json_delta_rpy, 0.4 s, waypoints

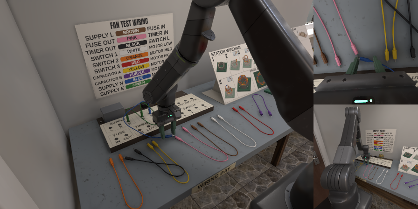R 549 140 846, 0 0 -100, 0 100 0, 43. Base. Camera 29 431 1335, 78 -38 -49, -48 -88 -9

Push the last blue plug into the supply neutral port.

{"arm": {"position": {"x": -0.8, "y": 13.0, "z": 36.1}, "rotation": {"roll": -6.2, "pitch": 5.1, "yaw": 18.9}, "grip": 0.22}, "base": {"forward": -0.1, "left": 0.1, "turn_left": 0.0}}
